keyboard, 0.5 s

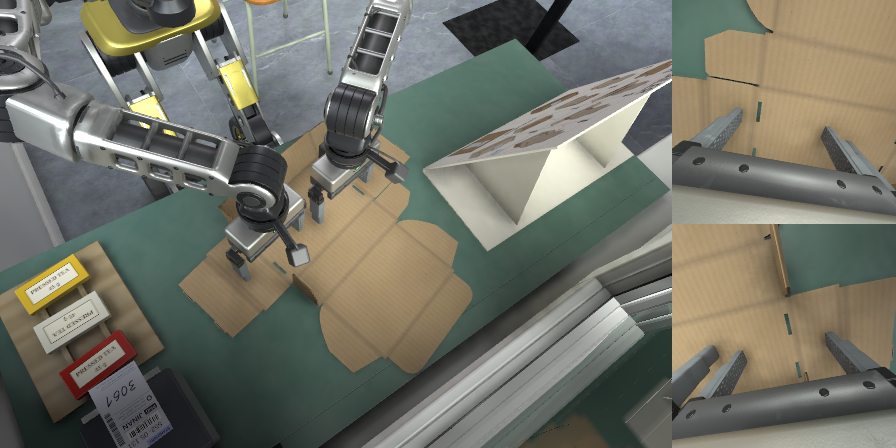R -37 648 255, 5 100 -4, -66 0 -75, 110. L 79 648 360, 6 100 -6, -69 0 -73, 110. Base. Camera 663, 10 90 42, 99 -11 0

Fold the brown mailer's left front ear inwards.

L> d6 r73 w56 k5 q11 x66
